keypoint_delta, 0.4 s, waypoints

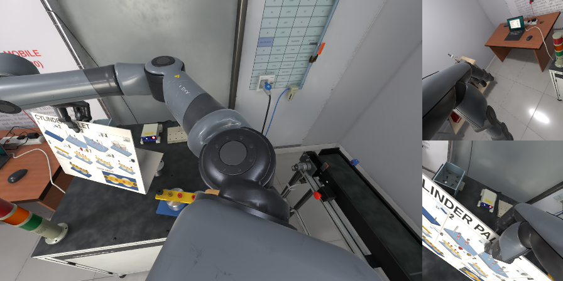R -467 371 431, -4 97 -23, 18 24 95, 0, tips 17 37 123, 24 51 123, 6 50 123, -14 43 56. L -494 131 -311, 0 100 0, 93 0 -36, 96, tips 17 13 122, 29 -106 123, 6 -107 125, -18 -107 121. Base. Head -69 45. Camera 781, 0 71 70, 100 0 0

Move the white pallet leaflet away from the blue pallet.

R631498595509501499505501499t504524490i499489495m500491495r500500500 L500500499 B500500500 E501500
